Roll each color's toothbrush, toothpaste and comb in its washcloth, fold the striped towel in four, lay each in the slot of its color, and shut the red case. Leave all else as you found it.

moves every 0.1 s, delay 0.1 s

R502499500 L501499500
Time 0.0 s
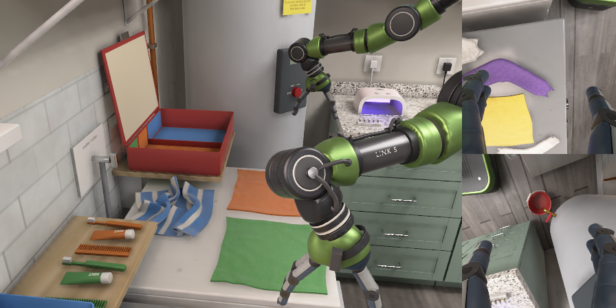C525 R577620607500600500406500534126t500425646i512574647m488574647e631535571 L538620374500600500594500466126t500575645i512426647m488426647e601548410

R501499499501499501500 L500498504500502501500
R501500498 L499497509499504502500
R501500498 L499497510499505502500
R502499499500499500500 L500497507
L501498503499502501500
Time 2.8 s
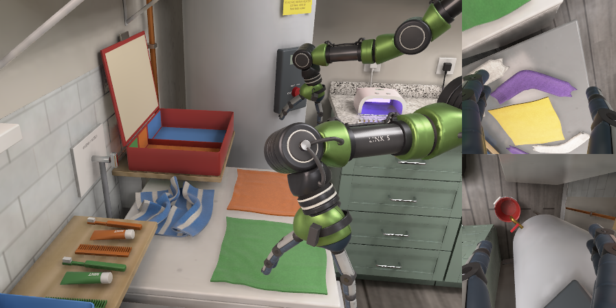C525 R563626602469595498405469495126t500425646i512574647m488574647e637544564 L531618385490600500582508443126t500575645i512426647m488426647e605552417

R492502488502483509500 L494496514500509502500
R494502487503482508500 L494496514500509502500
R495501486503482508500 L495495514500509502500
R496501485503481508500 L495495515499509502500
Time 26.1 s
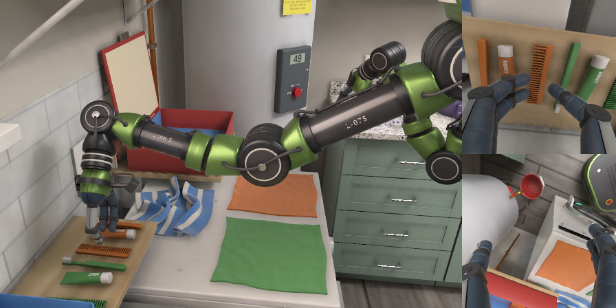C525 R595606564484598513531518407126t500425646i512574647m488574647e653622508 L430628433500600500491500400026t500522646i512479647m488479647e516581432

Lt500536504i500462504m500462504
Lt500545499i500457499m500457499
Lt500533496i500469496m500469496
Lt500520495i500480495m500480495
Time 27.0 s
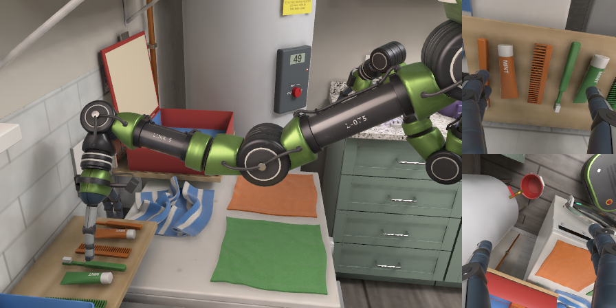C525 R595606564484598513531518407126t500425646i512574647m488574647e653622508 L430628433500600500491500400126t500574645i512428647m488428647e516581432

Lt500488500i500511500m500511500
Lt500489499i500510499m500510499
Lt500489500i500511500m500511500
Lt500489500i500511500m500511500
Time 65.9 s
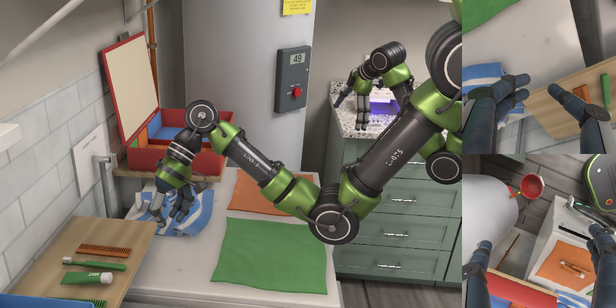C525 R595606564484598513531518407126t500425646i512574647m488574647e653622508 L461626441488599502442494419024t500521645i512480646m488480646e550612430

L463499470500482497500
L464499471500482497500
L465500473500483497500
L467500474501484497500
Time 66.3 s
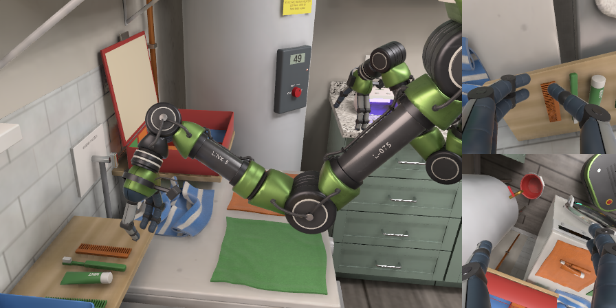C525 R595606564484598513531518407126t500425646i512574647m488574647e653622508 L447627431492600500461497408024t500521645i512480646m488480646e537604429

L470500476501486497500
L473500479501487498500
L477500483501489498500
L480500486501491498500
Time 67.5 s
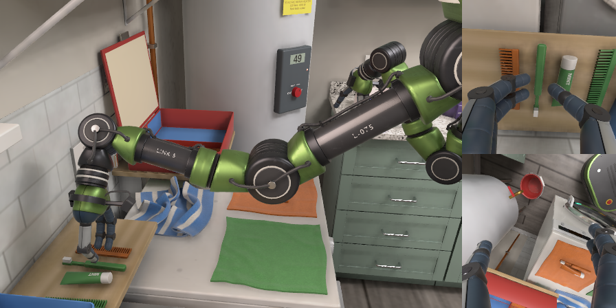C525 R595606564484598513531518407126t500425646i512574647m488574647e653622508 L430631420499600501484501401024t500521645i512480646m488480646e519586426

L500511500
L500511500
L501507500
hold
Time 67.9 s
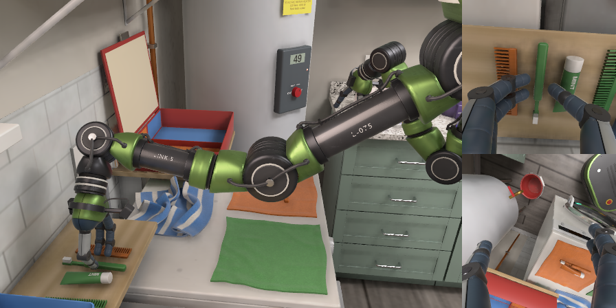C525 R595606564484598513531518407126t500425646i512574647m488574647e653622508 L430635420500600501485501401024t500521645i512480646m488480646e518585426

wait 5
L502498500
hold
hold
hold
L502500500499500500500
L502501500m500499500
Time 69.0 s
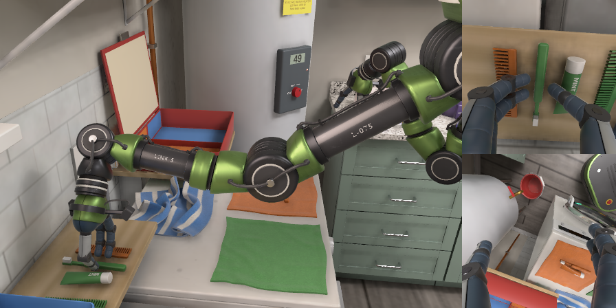C525 R595606564484598513531518407126t500425646i512574647m488574647e653622508 L430635420500600500485500401024t500521645i512480646m488480646e518586426

L502503500t500497499i500502500m500502500
L502503500t500499500i500501500m500501500
L502503499t500497500i500502500m500502500
L502502499t500501500i500500501m500500501
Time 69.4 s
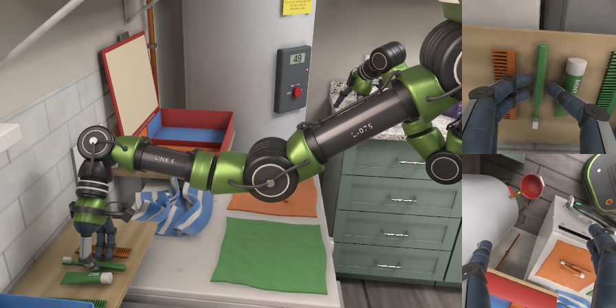C525 R595606564484598513531518407126t500425646i512574647m488574647e653622508 L430637420500600500485500401021t500519645i512481646m488481646e519586426

L502501499
Lt500502500i500499500
hold
hold
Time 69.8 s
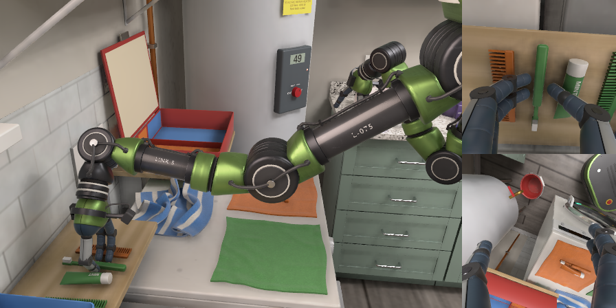C525 R595606564484598513531518407126t500425646i512574647m488574647e653622508 L430638420500600500485500401022t500520645i512481647m488480647e519586426

hold
Lt500496501i500505500m500506500
hold
Lt500495500i500505500m500507499
Lt500494500i500505500m500507499
Lt500494500i500505500m500506500
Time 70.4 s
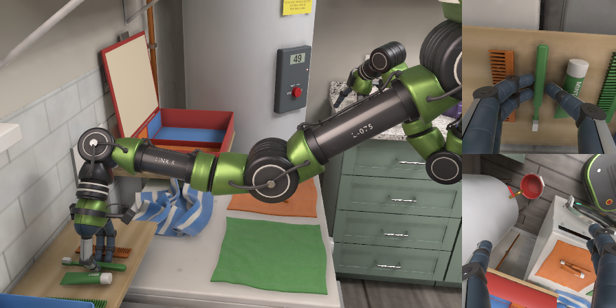C525 R595606564484598513531518407126t500425646i512574647m488574647e653622508 L430638420500600500485500401013t500516646i512485647m488487647e519586426

Lt500499499i500501499m500501499
Lt500495497i500504498m500504498
Lt500491495i500507497m500507496
Lt500488495i500508497m500509496
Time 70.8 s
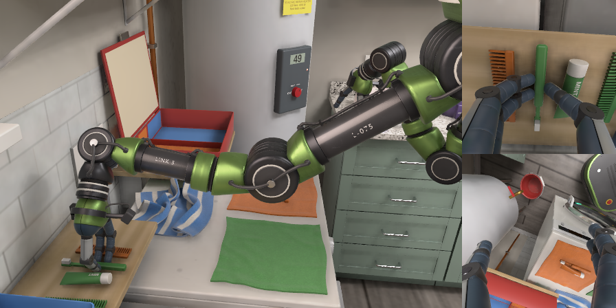C525 R595606564484598513531518407126t500425646i512574647m488574647e653622508 L430638420500600500485500401010t500515645i512487647m488488647e519586426

Lt500490496
hold
Li500508497
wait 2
L502493500
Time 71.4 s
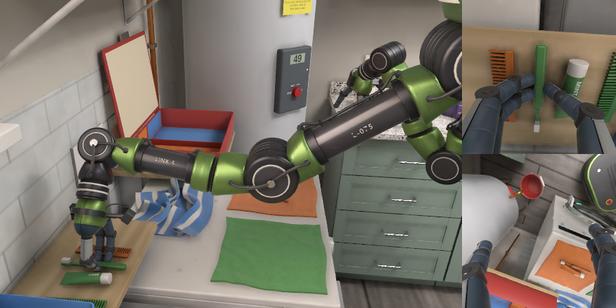C525 R595606564484598513531518407126t500425646i512574647m488574647e653622508 L430638420500600500485500401009t500514645i512487646m488488646e519586426

L503487500500500501500
L504482500500501502500
L505482500
L506484500500501502500
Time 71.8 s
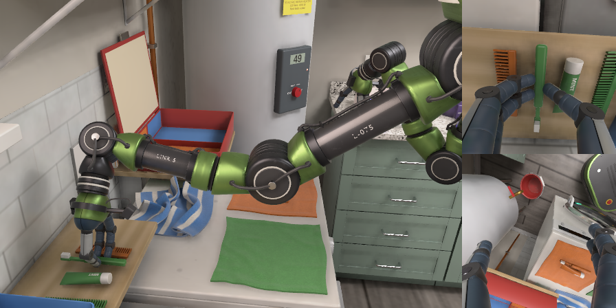C525 R595606564484598513531518407126t500425646i512574647m488574647e653622508 L431633420499600500484500401009t500514645i512487646m488488646e520588426

L506486499
L507488499501501501500
L508491499501501501500
L510494500500502501500
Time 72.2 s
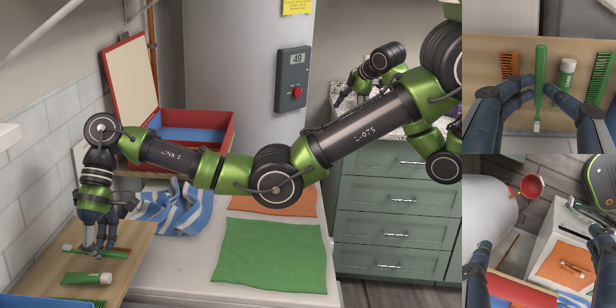C525 R595606564484598513531518407126t500425646i512574647m488574647e653622508 L433629420497600501483500401009t500514645i512487646m488488646e522590426

L513497501499504502500
L517497503499506502500
L522498505499509502500
L525498507499511502500
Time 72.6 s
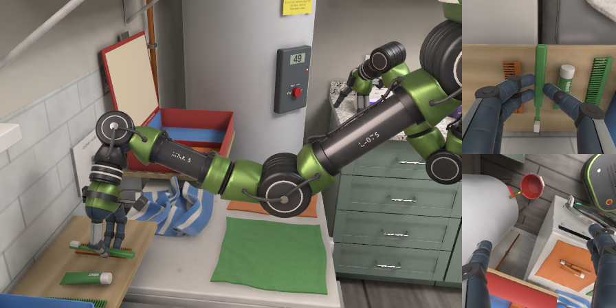C525 R595606564484598513531518407126t500425646i512574647m488574647e653622508 L438628420495600500477499403009t500514645i512487646m488488646e527596426

L529498509499514502500
L532499510499516502500
L535499511498517503500
L537499511498518503500
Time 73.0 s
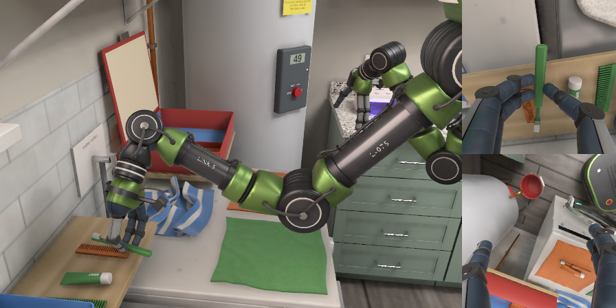C525 R595606564484598513531518407126t500425646i512574647m488574647e653622508 L448628424492600500459496409009t500514645i512487646m488488646e538606426

L539498512498519503500
L540498513499520502500
L541499513499520502500
L540499512499520502500
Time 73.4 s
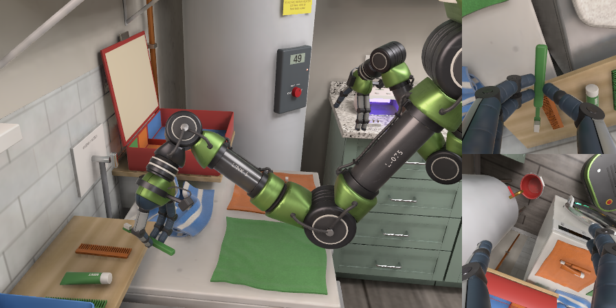C525 R595606564484598513531518407126t500425646i512574647m488574647e653622508 L461628428488599500439493421009t500514645i512487646m488488646e553614425

L539500512499519502500
L538499510500518501500
L537500510500517500500
L536500509500516500500
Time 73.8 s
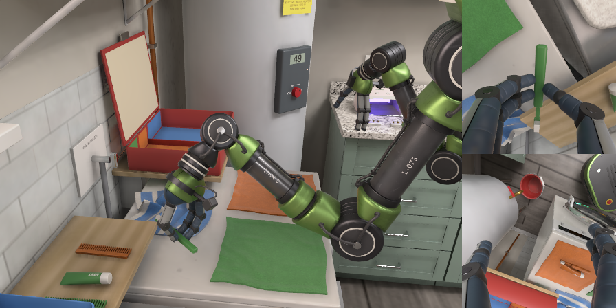C525 R595606564484598513531518407126t500425646i512574647m488574647e653622508 L474628432487599502423491437009t500514645i512487646m488488646e566620423

L536501509500515499500
L537501508500516499500
L539502508500516498500
L541503508499517498500
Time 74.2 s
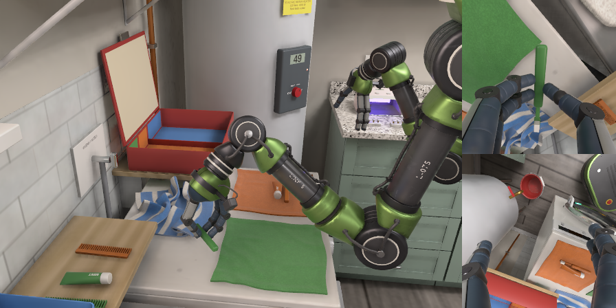C525 R595606564484598513531518407126t500425646i512574647m488574647e653622508 L487628435488599504412491453009t500514645i512487646m488488646e578623421

L542504508499517497500
L542505509499517497500
L542506509499517497500
L542507508498517497500t500491497i500509497
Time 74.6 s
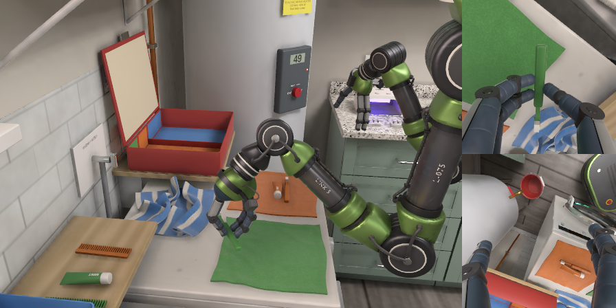C525 R595606564484598513531518407126t500425646i512574647m488574647e653622508 L502630438492600504404493472009t500514645i512487646m488488646e590624417

L541507508498517496500
L540508507498516496500
L538508507498515497500
L535509506498513497500
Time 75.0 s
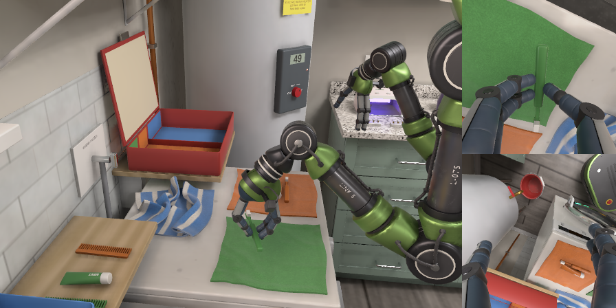C525 R595606564484598513531518407126t500425646i512574647m488574647e653622508 L516633441497600503400497491009t500514645i512487646m488488646e602624412

L532509506498512498500
L528509505498511498500
L524509505499510498500
L518508504499508499500
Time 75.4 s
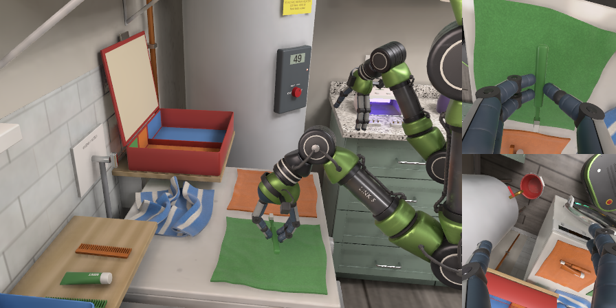C525 R595606564484598513531518407126t500425646i512574647m488574647e653622508 L526636443499600500400499505009t500514645i512487646m488488646e611622407

L514508502499505499500
L510509502500503499500
L507510501500502499500
L505510501501502500500
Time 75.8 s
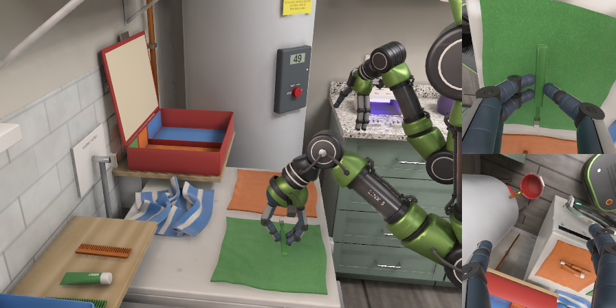C525 R595606564484598513531518407126t500425646i512574647m488574647e653622508 L530640444500600500401500511009t500514645i512487646m488488646e615621404

L504510500500502500500
L504510500
L503511500500501500500
L503512501500501501500
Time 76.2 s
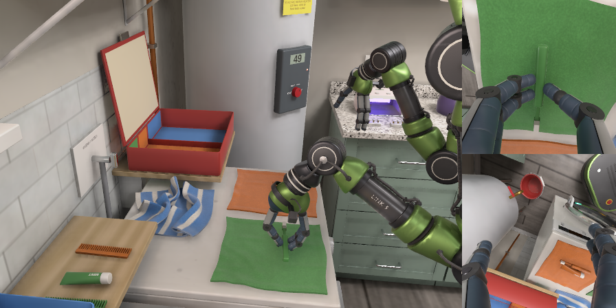C525 R595606564484598513531518407126t500425646i512574647m488574647e653622508 L531643444500600500401500512009t500514645i512487646m488488646e617620402

L502512500
L502512500500501500500
L502512499
L501509500
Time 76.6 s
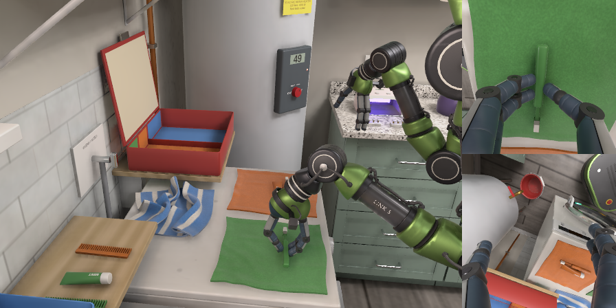C525 R595606564484598513531518407126t500425646i512574647m488574647e653622508 L531648445500600499401500513009t500514645i512487646m488488646e619619401

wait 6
L500500499
hold
hold
hold
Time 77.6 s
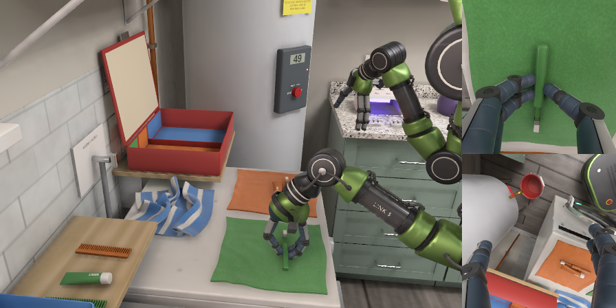C525 R595606564484598513531518407126t500425646i512574647m488574647e653622508 L531649445500600500401500513009t500514645i512487646m488488646e620619401

Lt500493498i500506498m500506498
Lt500498499i500502499m500502499
Lt500501500i500499500m500499500
Lt500502500i500498500m500498500
Lt500503500i500497500m500497500
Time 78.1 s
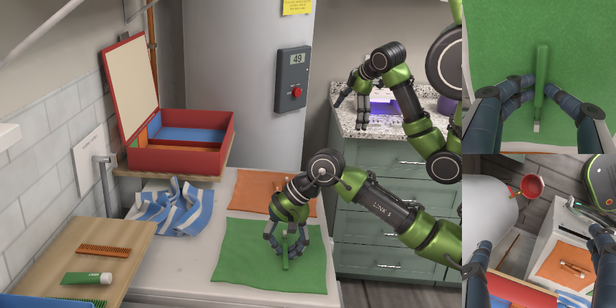C525 R595606564484598513531518407126t500425646i512574647m488574647e653622508 L531649445500600500401500513013t500516645i512486647m488487647e619619401

Lt500504500i500496500m500496500
Lt500503500i500496500m500496500
Lm500497500
Lm500498500
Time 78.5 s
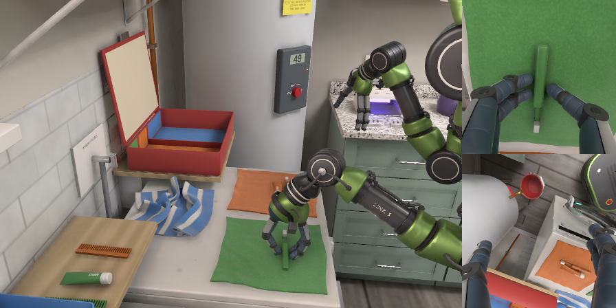C525 R595606564484598513531518407126t500425646i512574647m488574647e653622508 L531649445500600500401500513020t500519645i512482647m488482646e620619401

hold
Lm500499500
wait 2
L500494499t500502500i500498500m500499500
L500489499t500503500i500497500m500497500
L499484499
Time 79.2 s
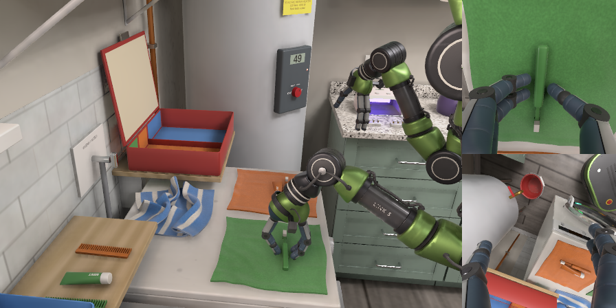C525 R595606564484598513531518407126t500425646i512574647m488574647e653622508 L531648444500600500401500513024t500521646i512480647m488480647e619619401

L499484499t500502500i500498500
L498484498
L498485498501499501500t500502500i500498500m500498500
L497486498i500499500
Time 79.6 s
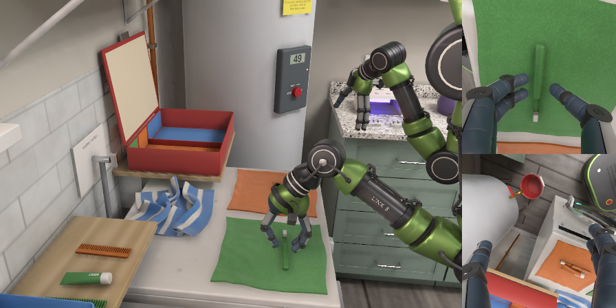C525 R595606564484598513531518407126t500425646i512574647m488574647e653622508 L530642444500600500401500513028t500523646i512478647m488478647e617620403

L496487498i500499500
L494488498500498500500
L491489497500497500500t500501500i500499500m500499500
L487490495501494501500
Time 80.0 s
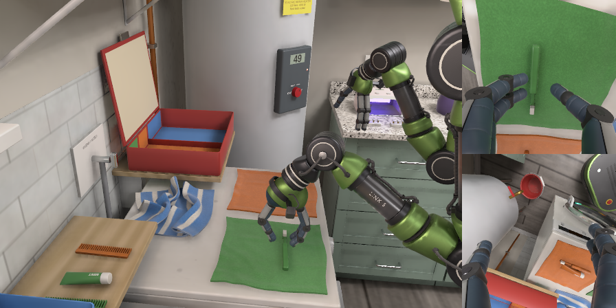C525 R595606564484598513531518407126t500425646i512574647m488574647e653622508 L528638444499600500401499511031t500525646i512477647m488477647e614621405

L482490494502493501500i500499500
L477489492502490501500
L473489491502489502500t500501500i500499500m500499500
L469489490502487502500
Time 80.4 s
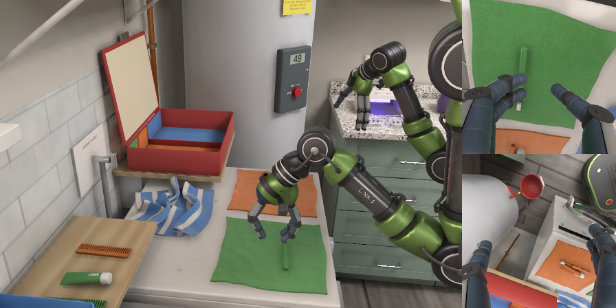C525 R595606564484598513531518407126t500425646i512574647m488574647e653622508 L520634441498600503400498500032t500525646i512476647m488476647e607623410

L466490489502486503500
L463490488502485503500
L461491487502484503500i500499500
L460491487502483503500
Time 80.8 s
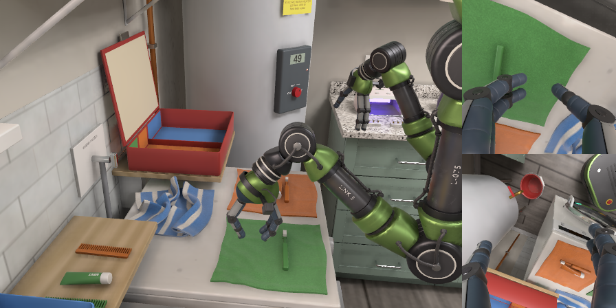C525 R595606564484598513531518407126t500425646i512574647m488574647e653622508 L508631438494600505402495483034t500526646i512475647m488475647e596624415

L459492487502483503500
L459493487502482503500
L459494486501482503500t500501500m500499500
L460494486501482503500
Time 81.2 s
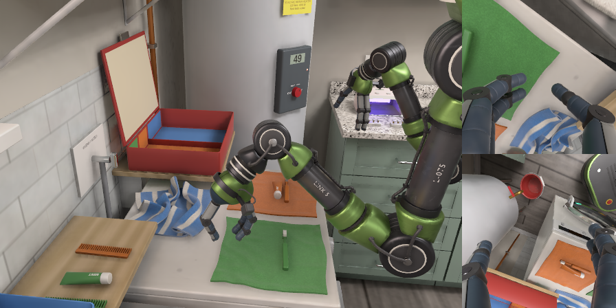C525 R595606564484598513531518407126t500425646i512574647m488574647e653622508 L493629433490599506408493462034t500526646i512475647m488475647e583624419

L461495486500483503500
L463496487500483502500
L465497487500484502500
L466497487500484501500
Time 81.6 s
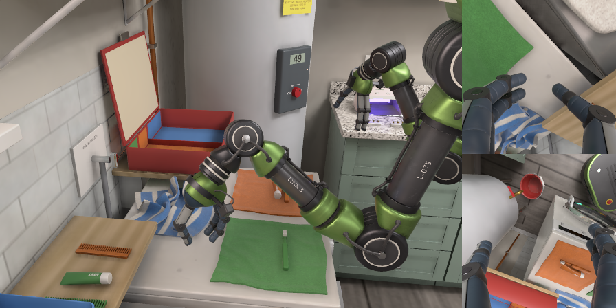C525 R595606564484598513531518407126t500425646i512574647m488574647e653622508 L479628428487599504418492444035t500527646i512475647m488474647e571621421

L467498486500484500500
L466498485500482499500
L465499484500481499500
L463499483500480498500
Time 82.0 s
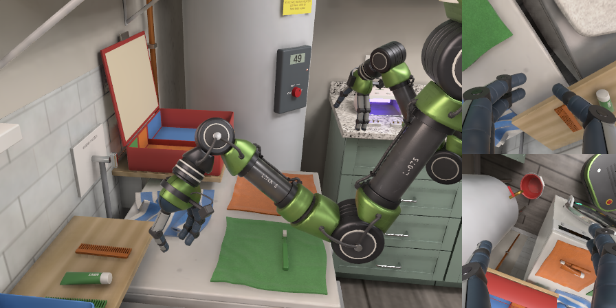C525 R595606564484598513531518407126t500425646i512574647m488574647e653622508 L467628423488599501432493427035t500527646i512475647m488474647e559617422

L462499483500480498500
L463498482501480497500
L463498482501480497500
L465498482501481497500
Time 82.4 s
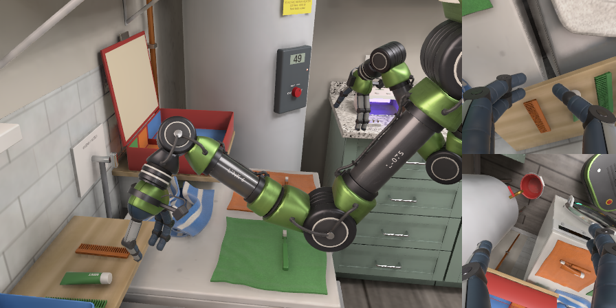C525 R595606564484598513531518407126t500425646i512574647m488574647e653622508 L453628417491600500451496413035t500527646i512475647m488474647e544610422

L466498483501482498500
L469498484501483498500
L471498486501484498500
L475498488501486498500
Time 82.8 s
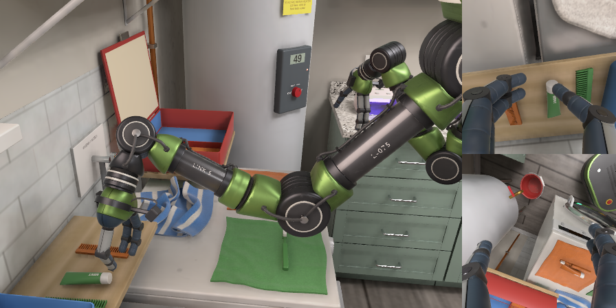C525 R595606564484598513531518407126t500425646i512574647m488574647e653622508 L441628411495600500471498404035t500527646i512475647m488474647e531600421

L479498490501488498500
L484498492501491498500
L489498495501494499500
L493499498500496499500
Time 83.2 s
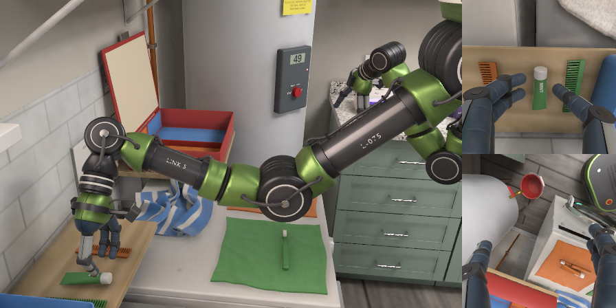C525 R595606564484598513531518407126t500425646i512574647m488574647e653622508 L434628409498600501482500402035t500527646i512475647m488474647e523592420

L496501499
L497503500
L498505501
L499508501500499500500
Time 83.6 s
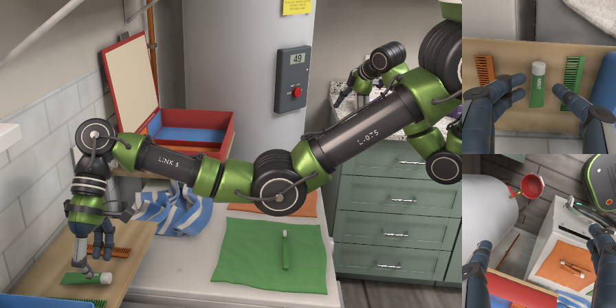C525 R595606564484598513531518407126t500425646i512574647m488574647e653622508 L432629408499600500484500401035t500527646i512475647m488474647e521590420

L499510501
L499512500
L499512500500500499500
L500513500
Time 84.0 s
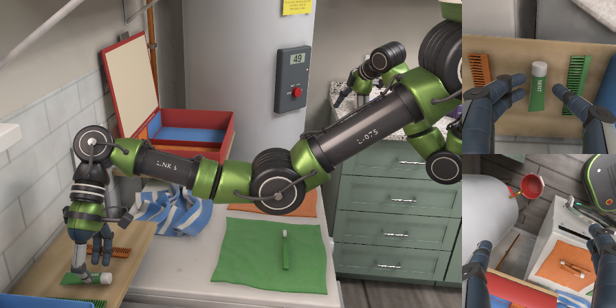C525 R595606564484598513531518407126t500425646i512574647m488574647e653622508 L432633409499600500485500401035t500527646i512475647m488474647e520589421

L501512500
L501508500
hold
hold
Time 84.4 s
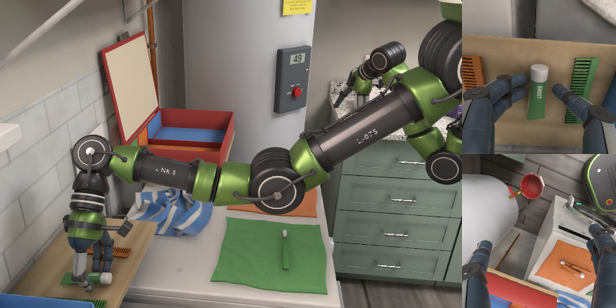C525 R595606564484598513531518407126t500425646i512574647m488574647e653622508 L431637409500600500485500401035t500527646i512475647m488474647e520589421

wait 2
L502499500
Lt500497499i500502499m500502499
Lt500494498i500505499m500505499
L501499500t500498500i500502500m500502500
Lt500496499i500503499m500503499
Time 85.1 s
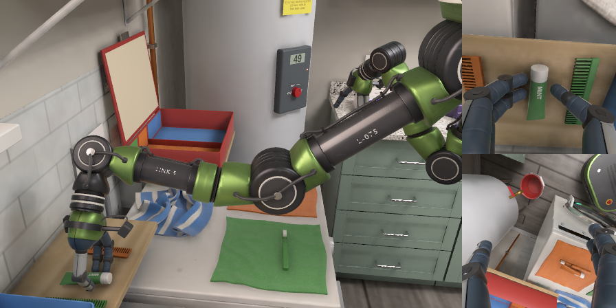C525 R595606564484598513531518407126t500425646i512574647m488574647e653622508 L431637409500600500485500401028t500523644i512478646m488477646e520589420

Lt500495501i500506501m500506501
Lt500501500i500500501m500500501
L502499500t500498500i500503500m500502500
Lt500496501i500506500m500506500
